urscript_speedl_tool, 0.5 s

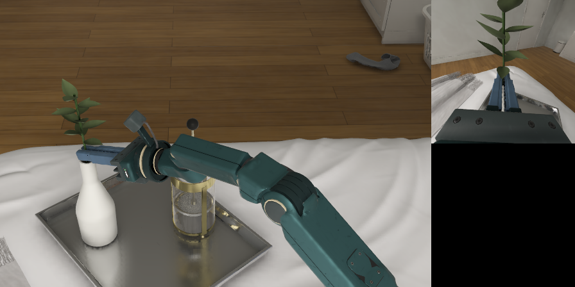R -225 625 774, -84 28 46, 48 0 87, 3. Camera 845, 1 61 79, 100 -1 0

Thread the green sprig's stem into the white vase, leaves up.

speedl(in_tool([-0.001, 0.000, 0.000, 0.00, 0.00, 0.00]), a=5)
rq_move(126)
